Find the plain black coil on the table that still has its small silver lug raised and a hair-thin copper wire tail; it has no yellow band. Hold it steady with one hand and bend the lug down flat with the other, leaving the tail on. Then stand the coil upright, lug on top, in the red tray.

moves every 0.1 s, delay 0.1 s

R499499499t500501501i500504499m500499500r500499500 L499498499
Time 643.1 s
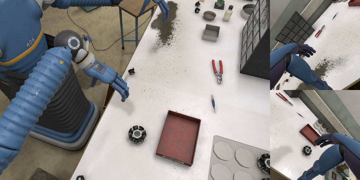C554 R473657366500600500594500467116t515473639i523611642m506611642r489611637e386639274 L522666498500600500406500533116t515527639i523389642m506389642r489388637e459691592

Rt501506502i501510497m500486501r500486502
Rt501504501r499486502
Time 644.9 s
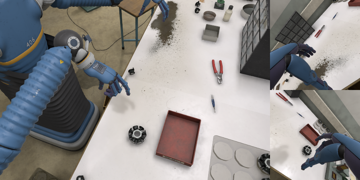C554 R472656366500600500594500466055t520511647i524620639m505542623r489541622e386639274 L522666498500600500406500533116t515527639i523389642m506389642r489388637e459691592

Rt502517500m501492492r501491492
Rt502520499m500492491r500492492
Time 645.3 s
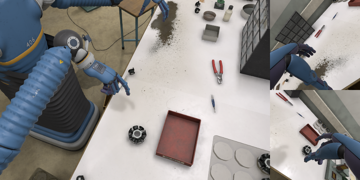C554 R472656366500600500594500466027t522534646i524620639m505532612r490530612e385639274 L522666498500600500406500533116t515527639i523389642m506389642r489388637e458691592

Rt502518497m500494491r502493491 Lt556453499i502476490m500478498r499488498
Rt502516496m500494491r502494491 Lt571414479i503465480m499464493r497477494
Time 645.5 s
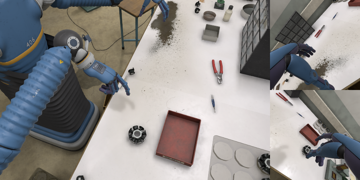C554 R472656366500600500594500466014t524545645i524620639m505528606r491525606e385639274 L522666498500600500406500533116t540511643i524377639m506381642r489385637e459691592

Rm500495491r501494491 Lt545391453i502467477m498455484r495467488
Rm500496490r501495490 Lt492399447i502477482m498466482r494463479
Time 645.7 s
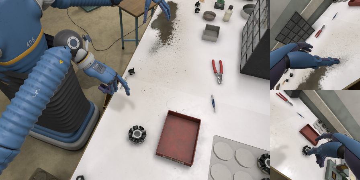C554 R472656366500600500594500466003t525554642i524620639m505524600r492521600e385639274 L522666498500600500406500533076t592442619i526353623m505350635r486364631e459691592

Rm500496490r501495490 Lt471438465i501487489m499482486r496476484
Rm500497490r501496490 Lt477477489m500494493r498488490
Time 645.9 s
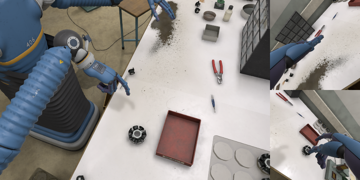C554 R472656366500600500594500466000t525556642i524620639m505522593r493518593e385639274 L522666498500600500406500533034t573386586i527341614m504334623r483341617e459691592

Rm501497490r500497490 Lt492498503i501504504m500513510r499501500
Rt500504499m501498491r500497490 Lt494510512i502518517m500575526r502541524
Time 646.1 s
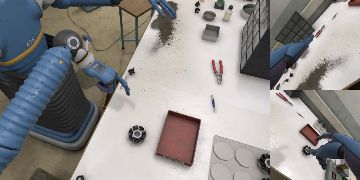C554 R472656366500600500594500466000t525556641i524620639m505520587r493515587e385639274 L522666498500600500406500533030t565383586i527341614m504335624r482340615e459691592

Rt500504500m500500493r500498491 Lt487517517i503527522m501628490r506608514
Rm500501495r500500493 Lt476522516i502528519m501613435r509625458
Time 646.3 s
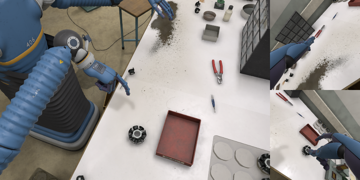C554 R472656366500600500594500466000t525559642i524620639m506519581r493514580e385639274 L522666498500600500406500533000t559391597i529357628m504414645r485391641e458691592

Rt501505499m500502496r500501495 Lt476518510m501557428r507581423
Rt501503499m500502496r500502496 Lt484510504i500513506r503523439
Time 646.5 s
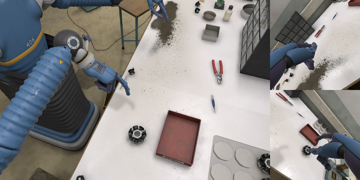C554 R472656366500600500594500466000t525561641i524620639m506520578r493515576e385639274 L522666498500600500406500533000t542405606i530373638m505471581r491473586e458691592

Rt500501500m500502497r500502497 Lt495505503i500509504m500500491
Rt500498500m500503497r500502497 Lt498502501m500499493r500499493
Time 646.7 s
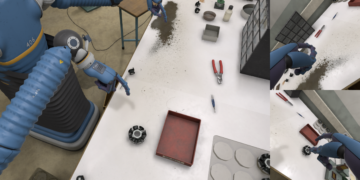C554 R472656366500600500594500466000t526562641i524620639m506522576r493516574e385639274 L522666498500600500406500533000t536409607i530379640m505471573r492473565e458691592

R499499501t500499500r500502498 Lm500498494r500499496
R499501507498498500500m500502498r500502498
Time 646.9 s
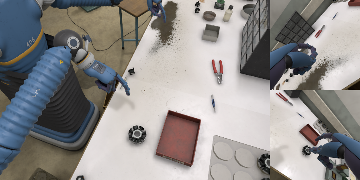C554 R472656366500600500594500466000t526561641i524620639m506524574r493517572e386639274 L522666498500600500406500533000t535410608i530382642m505470569r492472562e458691592

R499505515495496499500t500503499m500502497r500502498 Lt499500499
R500510527492493499500r500502498 Lt500500499
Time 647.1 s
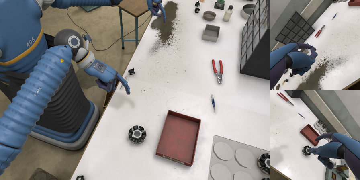C554 R472658369500600497595499469000t526562641i524621639m506525573r493518571e389639275 L522666498500600500406500533000t535410607i530382642m505469568r492472561e458691592

R500514536490491499500m500502498r499502498
R500515542488490499500t501502499m500502498r499502498e541497524
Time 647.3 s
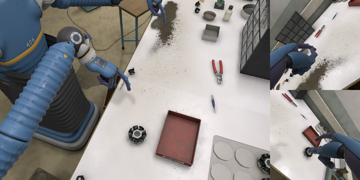C554 R473661376501599489597496476000t526564640i524621639m506526571r493520569e396639279 L522666498500600500406500533000t535410607i530382642m505469568r492472561e459691592

R500517545488489499500m500502498r500502498e544495530
R500517547487489499500t500502500m500502498r500502498e544483532
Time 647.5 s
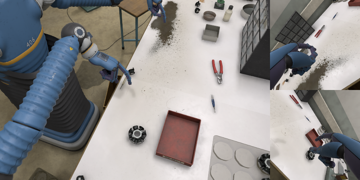C554 R473664385503598480598494484000t526565639i524621639m506527570r492521568e405637285 L522666498500600500406500533000t535410607i530382642m505469568r492472561e459691592

R500518546487489499500t500502499m500502498r500502498e542476534
R500516546487489499500m500502498r500502498e542475539
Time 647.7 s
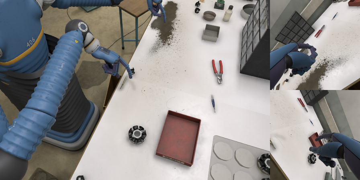C554 R474669395506595471599492493000t526566639i524621639m506529569r492522567e415631293 L522666498500600500406500533000t535410607i530382642m505469568r492472561e459691592

R501517546487488499500t500501500m500502498r500502498e540470542
R501517545487488499500t500502500r500502498e539475545
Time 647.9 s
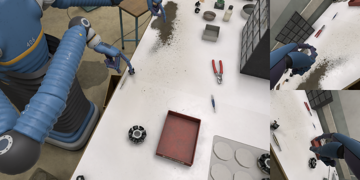C554 R474672405509592462600491502000t526567639i524621639m506530568r492524565e423625302 L522666498500600500406500533000t535410607i530382642m505469568r492472561e459691592

R501518545488489499500t500500501r499502498e537473549
R501520545488489499500t499494502r499502498e535471552
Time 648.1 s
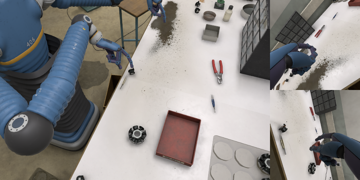C554 R475677414513588454599491511000t526568639i524621639m506531567r492525564e432619313 L522666498500600500406500533000t535410607i530382642m505469568r492472561e459691592

R501522543488489498500r500502498e533482552
R502527539489490499500t500498501r500502498e531502549
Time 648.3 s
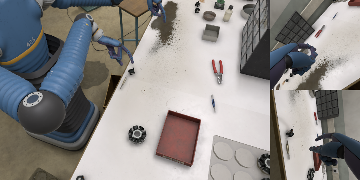C554 R476681423518583447598492520000t526563640i524621639m506531567r491527563e439614324 L522666498500600500406500533000t535410607i530382642m505469568r492472561e459691591

R504531534490491499500t500503499r500502499e527509544
R504532528492492499500t500503499e522511539 Le499501500
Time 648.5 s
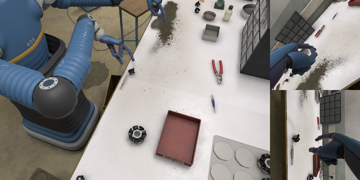C554 R477688430522578442596493527000t526564640i524621639m506531567r491528562e445616334 L522666498500600500406500533000t535410607i530382642m505469568r492472561e459691591

R503531521494494499500t500498500e517512532
R502527514496496500500t500498501e513518521
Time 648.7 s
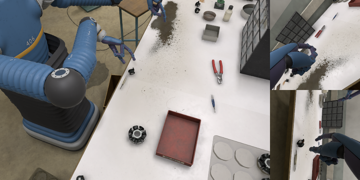C554 R478696435525575439595495532000t526565640i524621639m506531567r491529562e449618341 L522667498499600500406499533000t535410607i530382642m505469568r492472561e459691591

R503512508498497499500t501500500e507509514 L500495499
R499506504t500503499e503506506 Le498501500
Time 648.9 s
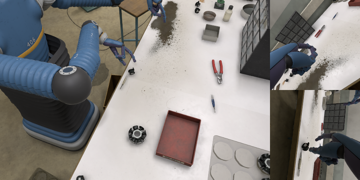C554 R479699437526574438594495534000t526563640i524621639m506531567r491529562e450620344 L522667498500600500406500533000t535410607i530382642m505469568r492472561e460692591

Rt500499500
Rt500499500
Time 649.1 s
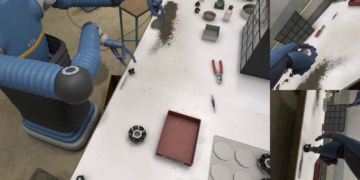C554 R479699438527574438594494534000t526565640i524621639m506531567r491529562e450619345 L522666498500600500406500533000t535410607i530382642m505469568r492472561e459691591

Rt500499500
R500499499t500503499
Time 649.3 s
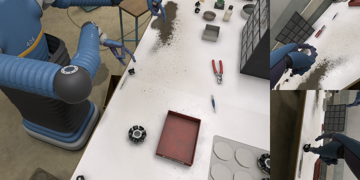C554 R479699438527574438594495534000t526564640i524621639m506531567r491529562e450620345 L522666498500600500406500533000t535410607i530382642m505469568r492472561e459691591

hold
R500498499
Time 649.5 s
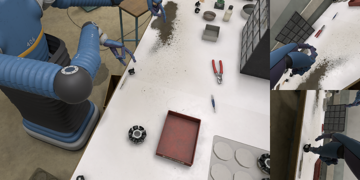C554 R479699438527574438594495534000t526566639i524621639m506531567r491529562e450620345 L522666498500600500406500533000t535410607i530382642m505469568r492472561e459691591

Rt500499500
R500498499t500498501
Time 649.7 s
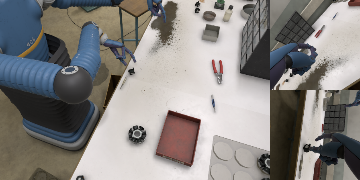C554 R480699437527574438594495534000t526566639i524621639m506531567r491529562e450620345 L522666498500600500406500533000t535410607i530382642m505469568r492472561e459691591

Rt500499500
Rt500501500
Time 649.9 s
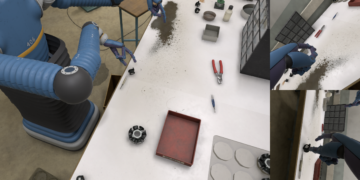C554 R480699437527574438594495534000t526565639i524621639m506531567r491529562e450620344 L522666498500600500406500533000t535410607i530382642m505469568r492472561e459691591

Rt500499500
R499501497t500501500
R500507493t500498501
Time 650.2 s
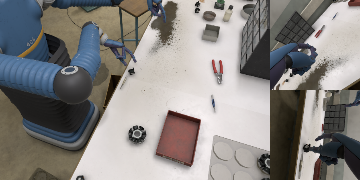C554 R480699437527574438594495534000t526565640i524621639m506531567r491529562e450620344 L522666498500600500406500533000t535410607i530382642m505469568r492472561e459691591

R501512489t500499500
R502514487499500500500t499496501
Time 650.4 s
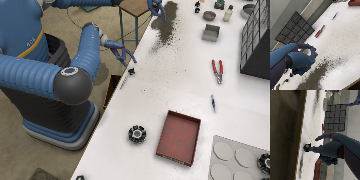C554 R480702436527574438594495534000t526564640i524621639m506531567r491529562e450622342 L522666498500600500406500533000t535410607i530382642m505469568r492472561e459691591

R502514488t499497501
R503511490t500503499
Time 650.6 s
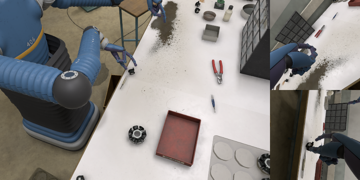C554 R481705433527573438594495534000t526563640i524621639m506531567r491529562e449624341 L522666498500600500406500533000t535410607i530382642m505469568r492472561e459691591

R504507493t500503499e499503496
R505505494
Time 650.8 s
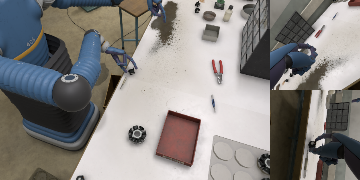C554 R482708431527573438594495534000t526564640i524621639m506531567r491529562e449624340 L522666498500600500406500533000t535410607i530382642m505469568r492472561e459691591

R504503496
hold
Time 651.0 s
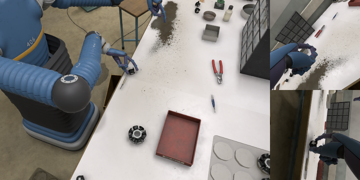C554 R483709430527573437594495534000t526565639i524621639m506531567r491529562e448625339 L522666498500600500406500533000t535410607i530382642m505469568r492472561e459691591

Rt500501499
Rt501503499
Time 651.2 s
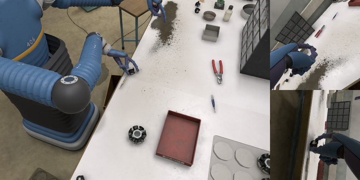C554 R483709430527573438594495534000t526565639i524621639m506531567r491529562e448625339 L522666498500600500406500533000t535410607i530382642m505469568r492472561e459691591

hold
hold
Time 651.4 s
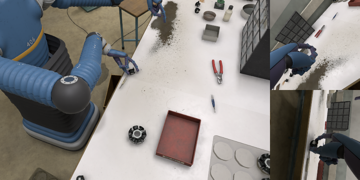C554 R483709430527573438594495534000t526567639i524621639m506531567r491529562e448625339 L522666498500600500406500533000t535410607i530382642m505469568r492472561e459691591

Rt499495501
R498499501t499493502
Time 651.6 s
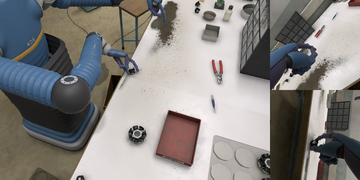C554 R483709430527573438594495534000t527568639i524621639m506531567r491529562e448625339 L522666498500600500406500533000t535410607i530382642m505469568r492472561e459691591

Rt499496501
Rt500503499
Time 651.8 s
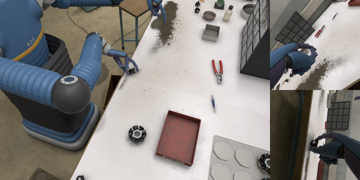C554 R483709430527573438594495534000t526563640i524621639m506531567r491529562e449625339 L522666498500600500406500533000t535410607i530382642m505469568r492472561e459691591

Rt500503500
Rt500503499
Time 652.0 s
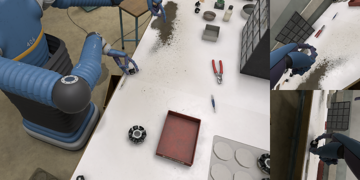C554 R483709430527573438594495534000t526565639i524621639m506531567r491529562e449625339 L522666498500600500406500533000t535410607i530382642m505469568r492472561e459691591

Rt500502500i499491503
Rt500501500i500490503
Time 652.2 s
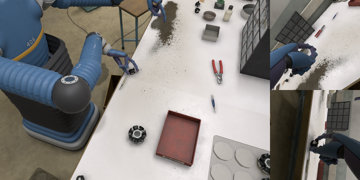C554 R483709430527573438594495534000t526566639i524620639m506531567r491529562e449625339 L522666498500600500406500533000t535410607i530382642m505469568r492472561e459691591

Ri500490503
Rt500497501i500490502
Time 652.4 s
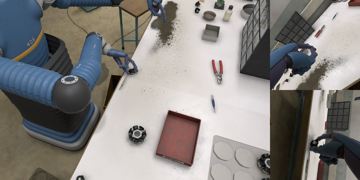C554 R483709430527573438594495534000t526566639i524612642m506531567r491529562e449625339 L522666498500600500406500533000t535410607i530382642m505469568r492472561e459691591

Rt500495502i500490502
Rt500499500i501490502
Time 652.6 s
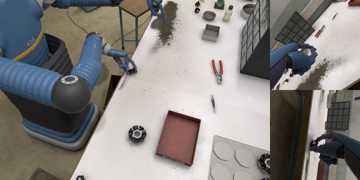C554 R483709430527573438594495534000t526564640i524607643m506531567r491529562e449625339 L522666498500600500406500533000t535410607i530382642m505469568r492472561e459691591

Rt500502499i501490501
Rt500502499i501490501
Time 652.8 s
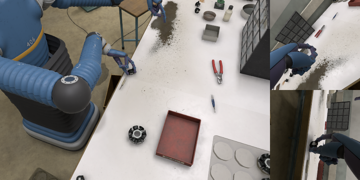C554 R483709430527573438594495534000t526562641i524602644m506531567r491529562e449625339 L522666498500600500406500533000t535410607i530382642m505469568r492472561e459691591

hold
hold
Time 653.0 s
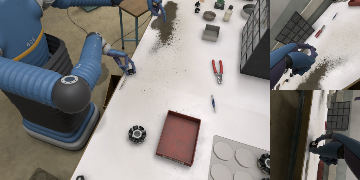C554 R483709430527573438594495534000t526561641i525600644m506531567r491529562e449625339 L522666498500600500406500533000t535410607i530382642m505469568r492472561e459691591

Ri499494501
R499497499501500500500t500503499
